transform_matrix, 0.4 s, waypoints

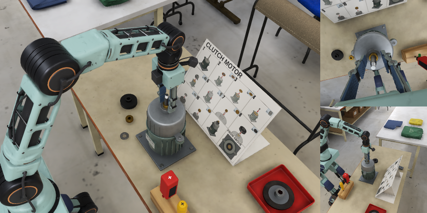R 536 56 266, 0 0 -100, 0 -100 0, 44. Base. Camera 140 -520 1130, 33 52 -79, 84 -54 0
matrix: 1.000 -0.001 -0.004 0.536 -0.001 -1.000 0.000 0.056 -0.004 0.000 -1.000 0.266; gripper: 0.044
base: 0.000 0.000 0.000

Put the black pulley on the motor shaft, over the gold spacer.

matrix: 1.000 -0.001 -0.004 0.535 -0.001 -1.000 0.000 0.067 -0.004 0.000 -1.000 0.347
